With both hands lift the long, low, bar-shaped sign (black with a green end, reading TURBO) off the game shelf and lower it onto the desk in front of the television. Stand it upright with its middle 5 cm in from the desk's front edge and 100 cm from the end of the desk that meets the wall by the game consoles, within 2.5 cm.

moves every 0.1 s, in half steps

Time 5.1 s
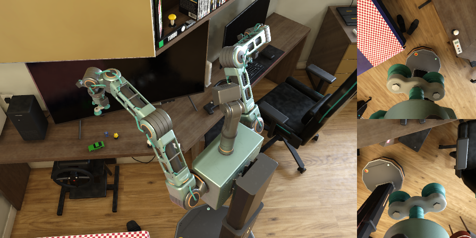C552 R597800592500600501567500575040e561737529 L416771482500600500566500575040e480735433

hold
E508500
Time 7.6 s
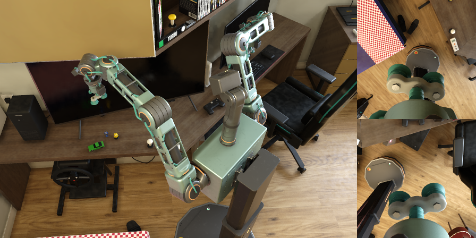C552 R597782592500600500567500574040e561720530 L416754482500600500566500575040e480718433

R500500500
R496504502502500501500 L501500503502502501500
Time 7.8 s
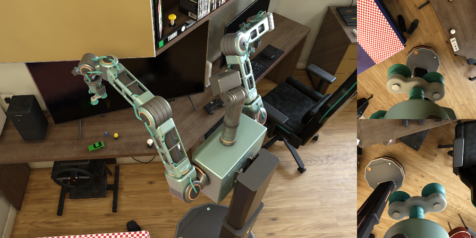C552 R597783592500600500567500575040e561720530 L416753482500600500566500575040e480718433

R489512512507502504500 L501504507505506503500
R480520523514506508500 L500508512509510505500
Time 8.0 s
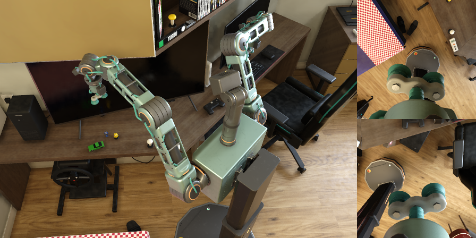C552 R596784593499600503567499574040e561720530 L416754483499600502568500574040e480718432

R474530534519508511500 L502510517514514508500
R468536540523510516500 L503512523517516510500
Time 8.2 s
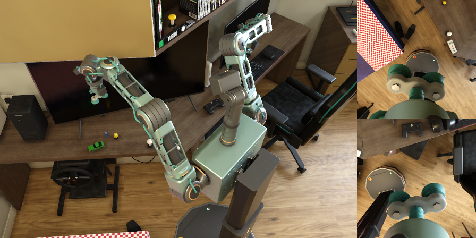C552 R593787597495599510569497572040e559721531 L416755485496600506571498570040e479717429

R462542543527510518500 L506514526521518512500
R460546546530510520500 L507514529523520513500
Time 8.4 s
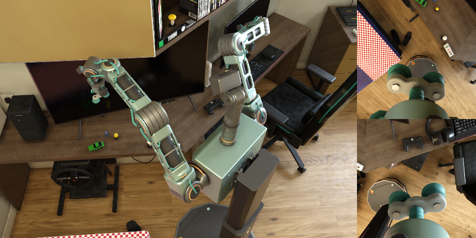C552 R589792602489597519572495569040e558722532 L417757488492599514576497565040e477716424

R456546549530510520500 L508514530524522514500
R454546548530510520500 L507518532524522514500
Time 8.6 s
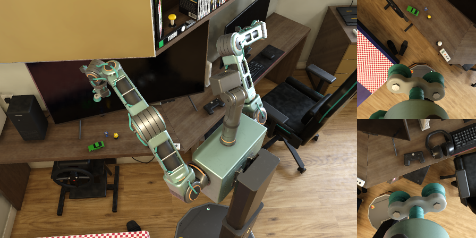C552 R585795606484595528575494566040e557723533 L417758490489597521580496560040e475715418

R454546545531510522500 L509518533527520513500
R455546543531510522500e487520523 L510518531527520513500
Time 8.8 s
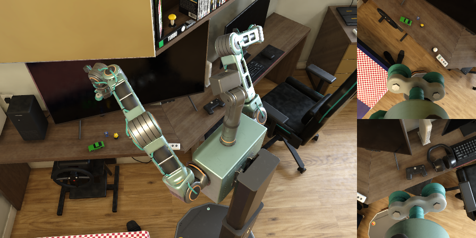C552 R580801611478590538577492563040e556725535 L418760494486594530585495553040e471716412

R457544540529508521500e487522527 L513516530528520516500
R456542537529508521500e490522526 L514516528528518516500
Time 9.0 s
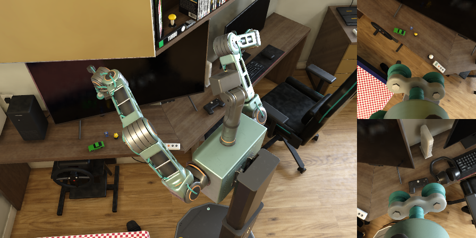C552 R574807617471581551581492559040e554728538 L420762498483589543590496544040e468716407

R455540534528508523500e491524527 L515518529530518517500
R454538532527508522500e491526527 L515520529530518517500
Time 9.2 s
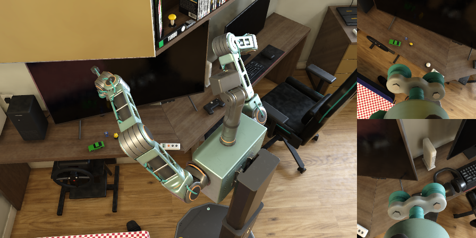C552 R570810620467575557582493556040e553730541 L421764501481584551592497539040e466718402

R454536529528508520500 L516518528531518515500
R453534526528508520500 L519518527531516515500
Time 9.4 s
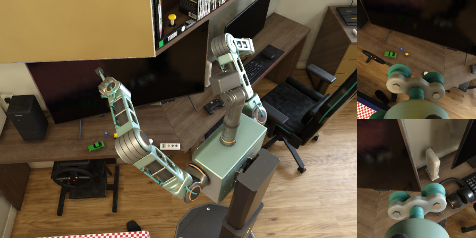C552 R564815624463564567585494553040e552733544 L423766505480575564595499531040e463719398

R455532523525508521500 L519518527530514517500
R455532518525508521500 L520518525530514517500
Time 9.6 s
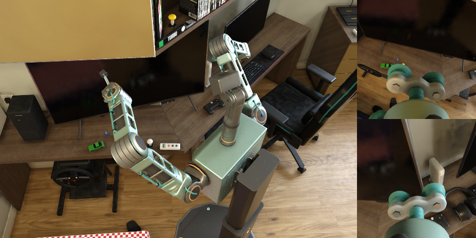C552 R560818626461557572586496550040e550736547 L425768507479568570596501527040e460721395

R456530516525508521500 L525516525530514517500
R456526512523506520500 L526514526530512517500
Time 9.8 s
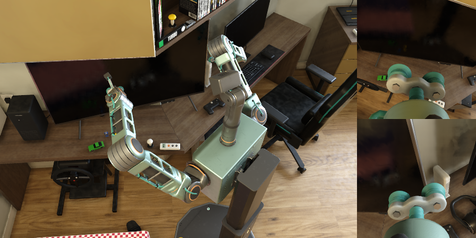C552 R554822628458544579588499547040e548740549 L428770511479556580597506522040e457723394

R456522509521506519500 L526514526531510518500
R456520505521506519500 L527514525530510520500
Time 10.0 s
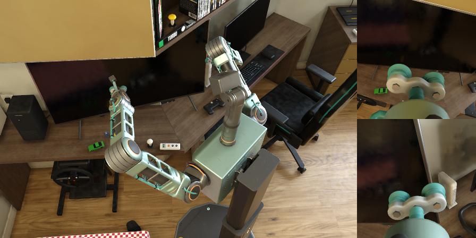C552 R549824630457535583589502545040e546744551 L431771514478545587598511519040e455725394

R454518499520504518500 L530514524530508520500
R455516495517504519500 L534514526531506518500
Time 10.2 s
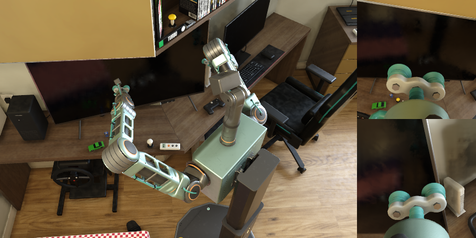C552 R544826630457525586590505544040e544747552 L434773516478533592597516517040e452727395

R457512491514504520500 L538512526533504519500
R456506489511504518500 L542508528532502521500
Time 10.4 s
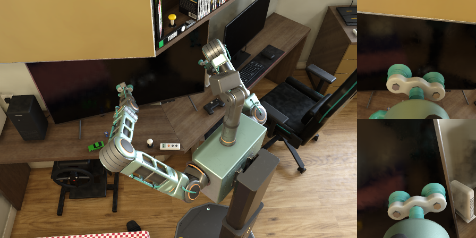C552 R539828629456517588590509543040e544748553 L438774519477521595596521518040e449729398

R456502484507504516500 L543506529530498520500
R456496480505504515500 L546504528529494519500
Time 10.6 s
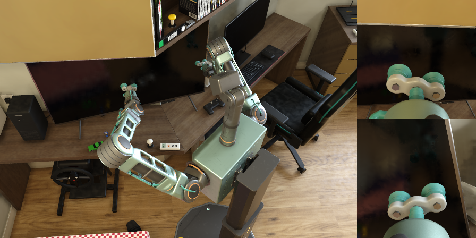C552 R534828627457512589590513542040e551746556 L443775522476508597594526521040e447731403

R457490478502504513500 L550502529527492518500e487520568
R458484476500504512500 L551500531525490517500
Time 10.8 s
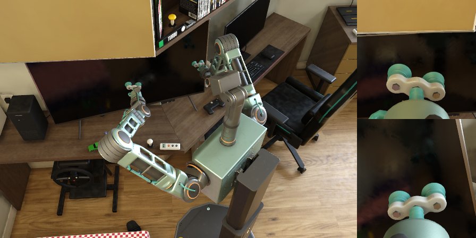C552 R529827625458509590590517540040e562744560 L448775525473497596591530527040e446733410

R460480473499504511500 L549498530524486514500
R462474469497502510500 L548496529523484513500
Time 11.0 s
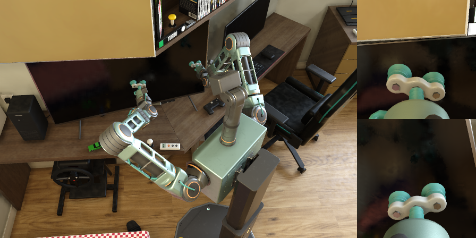C552 R525825622459508591590521538040e575746565 L453775529468487594588532534040e446734419

R467468470497500510500 L549494530521486512500e524508583
R470464467497500510500 L547494531519486511500e518518577
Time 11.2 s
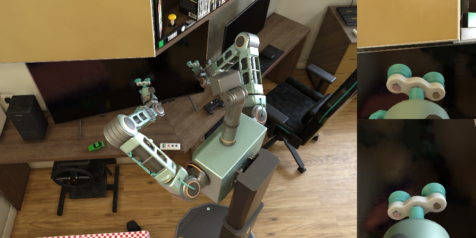C552 R522822618459508591589525538040e587750570 L458774532464478591585534542040e448734428

R474460465498498508500e581558528 L543492529517484510500
R479454465498496508500e564552518 L544488532515484511500
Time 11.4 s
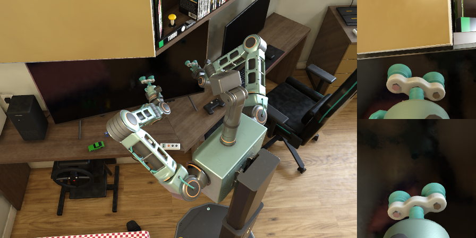C552 R520819616460508591589528537040e597757573 L462774535461473588582534547040e448738435

R478448462500494509500e557554514 L544486532511484509500
R486442460501492510500e555552513 L545482535508484507500
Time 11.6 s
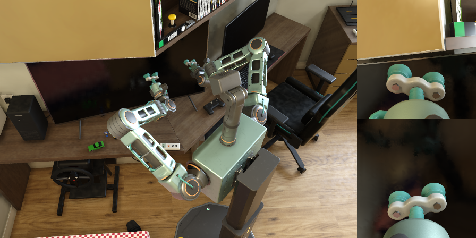C552 R517813611457507590587531539040e604764575 L468772539455466583576534555040e447744442

R491434456503490511500e546546503 L547478538504482505500
R493424452505488512500e544538500 L550472542501478503500
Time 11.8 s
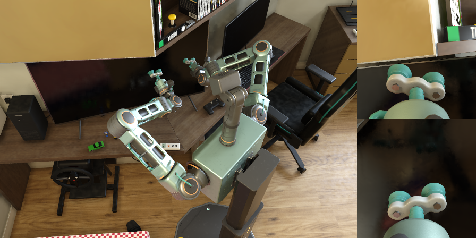C552 R516806606453505588584535542040e610769576 L473770543450465579572535560040e445753448

R495414451505484515500e543518492 L550468542496478500500
R497406452504480514500e540496486 L547466543490478497500
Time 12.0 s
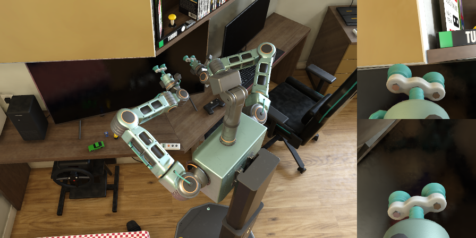C552 R516799603450502587581537546040e615772576 L477767547445465576567535565040e446762457

R495400456501478510500e538488482 L542466540485480494500
R495396460498478508500e534480480 L540462539483482493500
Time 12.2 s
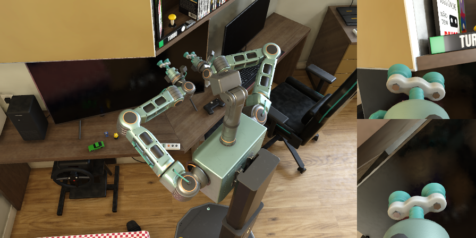C552 R516786597442498581574541554040e619770574 L482763553436473572562538569040e449772464

R495398465496478507500e531482481 L537464537481484494500
R492400473494480506500 L531466534479486493500
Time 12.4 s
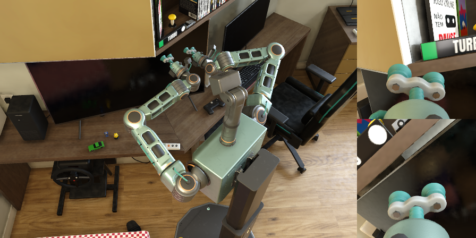C552 R515775593435498576568544559040e622768572 L486759557431480570558541570040e455778471

R491408479493482505500 L527470529479490493500
R492418482494484503500 L523474524481492494500
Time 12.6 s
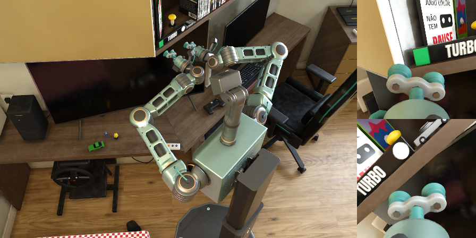C552 R514767591431498572564546562040e624765570 L488756560428487568557544569040e461781476

R492432486496486502500 L517478519483494493500
R492448491496490502500 L514484512488496493500
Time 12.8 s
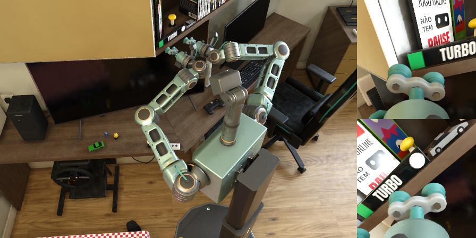C552 R514757589426499568559548565040e625764569 L491753563425495566557548567040e466783480

R494464494496494502500 L508490509490496497500
R495478497497496501500 L504494505
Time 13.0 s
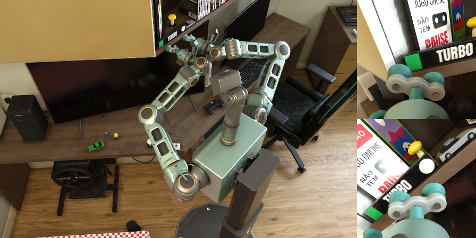C552 R513753588425500566557550565040e625762568 L492752564424499565557550566040e470783481

L502496501498500499500
hold
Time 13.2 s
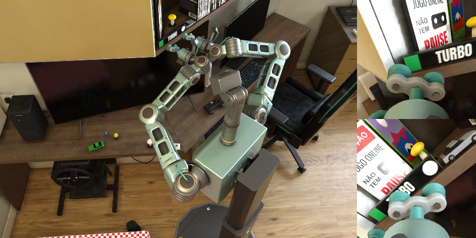C552 R513752588424500565557550566040e625762568 L492752564424500565556550566040e470783482

L500500500
hold
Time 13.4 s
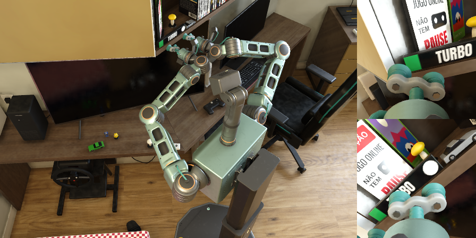C552 R513752588424500565556550566040e625762568 L492752564424500565557550565040e470783482

R497496505 L494498506
R484490523 L481494521
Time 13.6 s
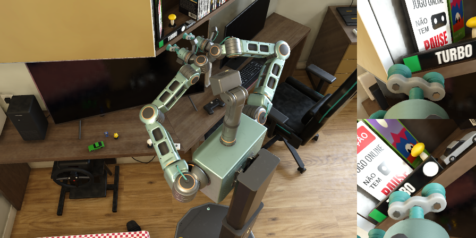C552 R512751589424500565556550566040e625762568 L491751565424500565557550565040e470783482

R472488537500502500460 L466490536500500500460
R467486541 L462490543
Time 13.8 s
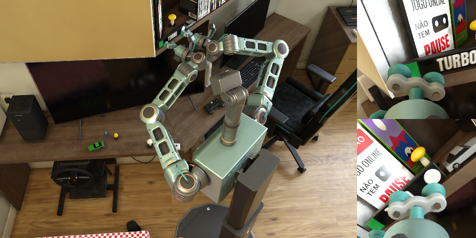C552 R510750593425500566557550565040e622761568 L489751568424500565557550566040e471782482

R470490536 L465492538500502500500
R479494525 L477494524
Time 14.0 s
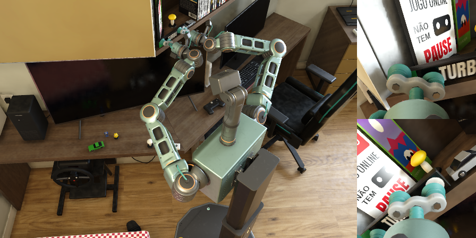C552 R506749597425500566557550565000e620760569 L484750573424501565557550565000e472781482

R487498515 L486496513
R492498507 L492498507
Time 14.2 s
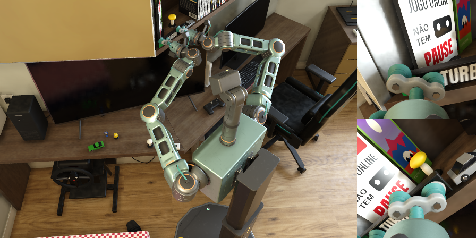C552 R504749599425500566557550565000e619760569 L482749575425501566557550565000e472780482

R493498505 L493498505
R493498505 L493500505
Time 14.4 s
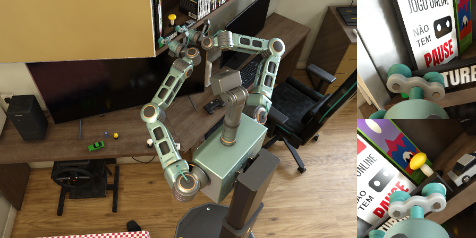C552 R504748600425500567558550564000e618759569 L482749575425501566557550565000e472780482

R494500503 L493502505502500501500
R496500502
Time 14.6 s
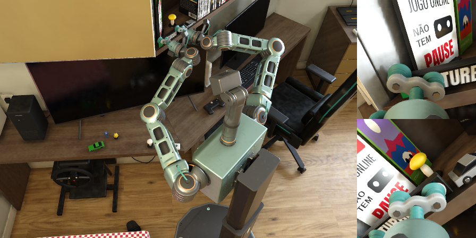C552 R503749600425501567558550564000e617759569 L481749576425501566558550565000e472780482

L497500501
hold
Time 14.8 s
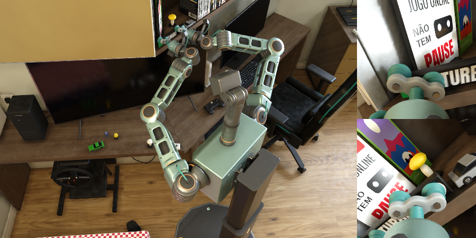C552 R503749600426501567558550564000e617758569 L481749576425501566558550564000e472781482

hold
hold
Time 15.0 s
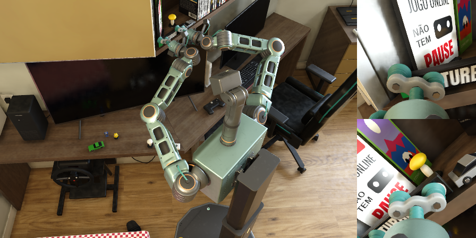C552 R503748600426501567558550564000e617758569 L481749576425501566558550564000e472781482

R497496501 L498496499
R498490499 L498490499
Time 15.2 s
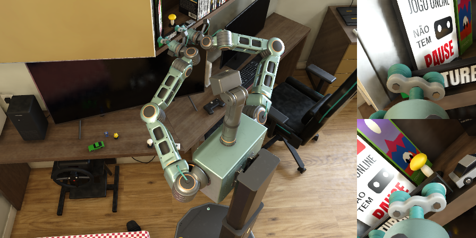C552 R503748600425501567558550564000e617758569 L481749576425501566558550565000e472780482

R503486495 L503488495
R510486487 L510488487
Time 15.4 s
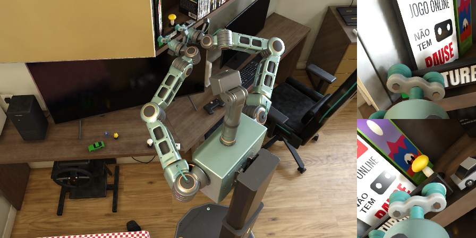C552 R504747599426501567558550564000e617758569 L482747575425501566558550565000e472780482

R520488477 L520488477
R529490468 L528492467
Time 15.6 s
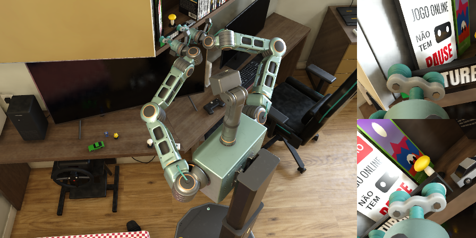C552 R506745597426501567558550564000e619757568 L484746573425501566558550565000e472780482

R532494463 L531496462
R530498464 L529500461
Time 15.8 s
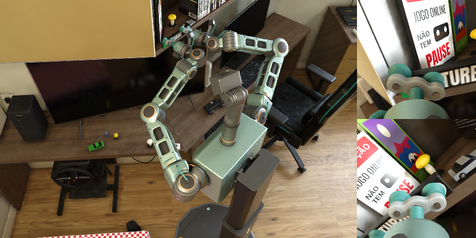C552 R509745593426501567558550564000e621757567 L487746569425501566558550565000e472780482

R521502471e517514498 L520504470
R511502481 L511506481
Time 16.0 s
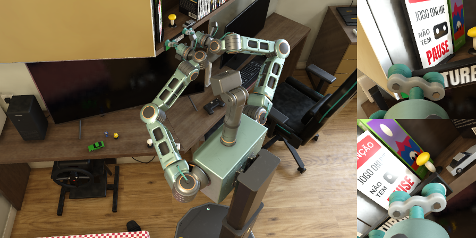C552 R513745589426501567558550564000e623758567 L491746565425501566558550565000e471781482

R502502492 L502504492
hold
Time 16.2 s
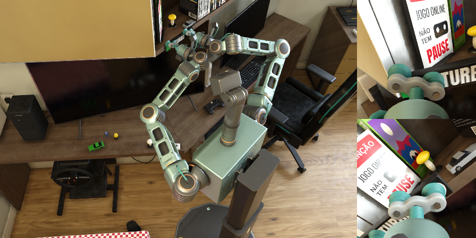C552 R513746589426501567558550564000e623758566 L491746565425501566558550565000e471781482

hold
hold
hold
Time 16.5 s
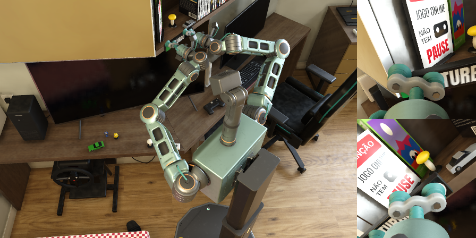C552 R513746589426501567558550564000e623758566 L491746565425501566558550565000e471781482

R500504500 L498506499
R498514499e505522503 L498516499e497510498
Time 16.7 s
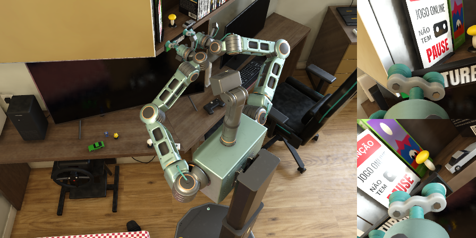C552 R513746589426501567558550564000e623758567 L491747565425501566558550565000e471782482

R497524501e503534502 L498526499e498522499
R497534501e504544500 L497536501e498532499
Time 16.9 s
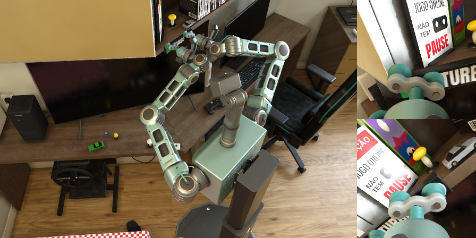C552 R513750589425501567558550564000e623761567 L491750565425501566558550565000e471784482

R499542502e506550501 L497544501e498538499
R500550500e507554504 L498552499e497542498
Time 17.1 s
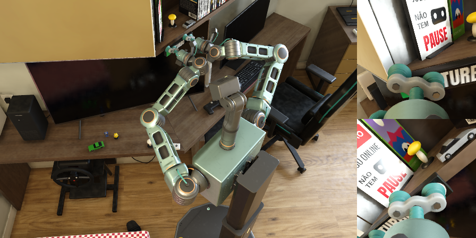C552 R513753589426501567558550564000e623765567 L491754565425501566558550565000e471789482

R500546500e505550503 L498548499e497538498
R498538499e505546503 L498540499e497534498
